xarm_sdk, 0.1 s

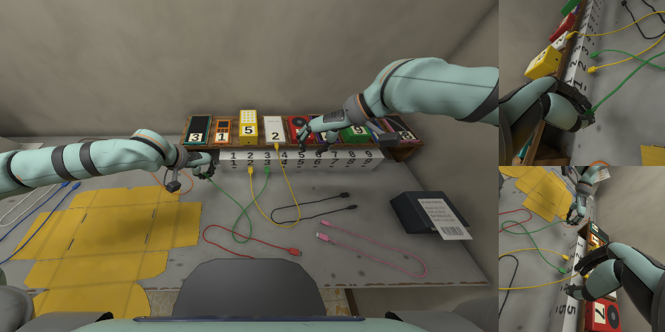R 409 -162 218, 1 0 -100, 34 94 0, 27, tips 12 19 105, 20 59 106, 5 59 105. L 409 133 97, 0 0 -100, -67 74 0, 8, tips 13 -28 104, 20 -48 105, 5 -48 105. Base. Head 0 48. Camera 122 -1 536, 59 0 -81, 0 -100 0
right.set_servo_cartesian([409.3, -162.0, 217.9, 179.9, 0.3, 160.2])
right.set_gripper_position(281)
right.move_thumb(12.5, 19.5, 104.6)
right.move_index(19.6, 58.7, 105.8)
right.move_middle(5.4, 58.7, 105.1)
left.set_servo_cartesian([408.8, 132.9, 97.2, -179.9, 0.2, -138.0])
left.set_gripper_position(84)
left.move_thumb(12.7, -27.7, 104.1)
left.move_index(19.5, -48.4, 105.2)
left.move_middle(4.6, -48.3, 105.0)
base.move(0.0, 0.0, 0.0)
head.move(-0.1, 48.1)

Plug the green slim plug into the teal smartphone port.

right.set_servo_cartesian([409.7, -161.6, 217.9, 179.9, 0.3, 160.1])
right.move_thumb(12.8, 19.7, 104.6)
left.set_servo_cartesian([408.9, 132.8, 96.8, -179.9, 0.0, -138.0])
left.set_gripper_position(0)
left.move_thumb(14.1, -42.8, 99.1)
left.move_index(18.1, -40.3, 102.2)
left.move_middle(4.4, -41.3, 102.0)
